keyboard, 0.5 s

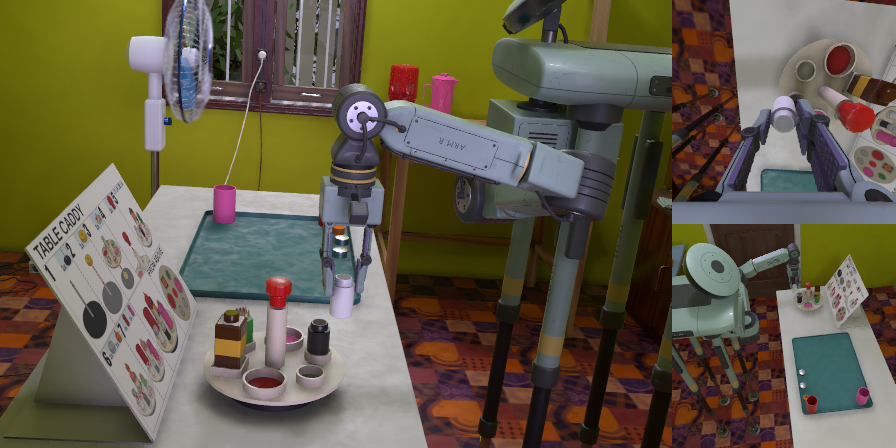R 43 420 1018, 0 100 1, -99 0 -11, 32. Base. Camera 1401, 2 31 95, 100 -7 0

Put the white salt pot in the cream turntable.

> a34 f51 s48 q8 x32
